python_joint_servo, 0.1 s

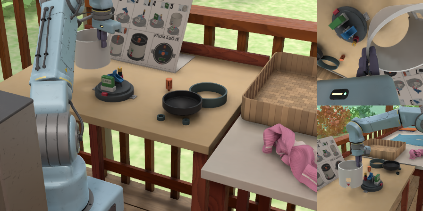R joints -31 55 -23 53 -7 93 1, 673 253 956, -5 2 -100, 30 95 0, 4. Torso joints 476. Camera -670 -627 1572, 79 39 -47, 44 -90 0
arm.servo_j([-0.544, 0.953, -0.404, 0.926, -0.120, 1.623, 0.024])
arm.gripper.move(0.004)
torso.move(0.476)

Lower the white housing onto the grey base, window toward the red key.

arm.servo_j([-0.512, 0.922, -0.368, 0.947, -0.167, 1.628, -0.140])
arm.gripper.move(0.000)
